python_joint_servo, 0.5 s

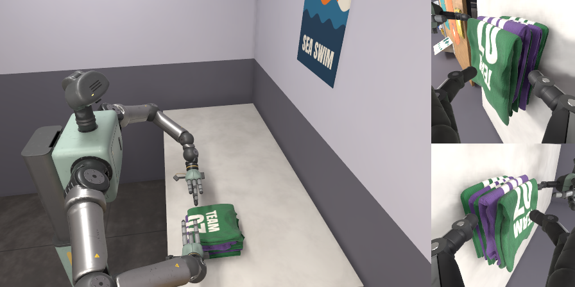R joints 55 82 -85 115 -34 33 34, 383 -216 938, 0 84 -54, 0 54 84, 68, tips 0 -43 145, 23 102 130, 0 42 147, -23 100 132. L joints 52 58 -77 115 -36 13 46, 427 47 936, 0 -84 -54, 1 54 -84, 68, tips 0 43 145, 23 -103 129, 0 -42 147, -23 -98 133. Torso joints 786. Base. Camera 365 -1031 1939, 12 83 -54, 99 -15 -1
right.servo_j([0.955, 1.426, -1.487, 2.006, -0.601, 0.577, 0.594])
right.gripper.move(0.068)
right.move_thumb(0.000, -0.043, 0.145)
right.move_index(0.023, 0.102, 0.130)
right.move_middle(0.000, 0.042, 0.147)
right.move_ring(-0.023, 0.100, 0.132)
left.servo_j([0.899, 1.017, -1.351, 2.003, -0.624, 0.235, 0.800])
left.gripper.move(0.068)
left.move_thumb(0.000, 0.043, 0.145)
left.move_index(0.023, -0.103, 0.129)
left.move_middle(0.000, -0.042, 0.147)
left.move_ring(-0.023, -0.098, 0.133)
torso.move(0.786)
base.move(0.000, 0.000, 0.000)

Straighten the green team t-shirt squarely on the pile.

right.servo_j([1.034, 1.482, -1.425, 2.059, -0.744, 0.546, 0.629])
right.gripper.move(0.111)
right.move_thumb(0.000, -0.067, 0.145)
right.move_index(0.023, 0.104, 0.129)
right.move_middle(0.000, 0.065, 0.147)
right.move_ring(-0.023, 0.103, 0.129)
left.servo_j([0.988, 1.076, -1.317, 2.079, -0.747, 0.212, 0.885])
left.gripper.move(0.112)
left.move_thumb(0.000, 0.067, 0.145)
left.move_index(0.023, -0.102, 0.130)
left.move_middle(0.000, -0.065, 0.147)
left.move_ring(-0.023, -0.103, 0.129)
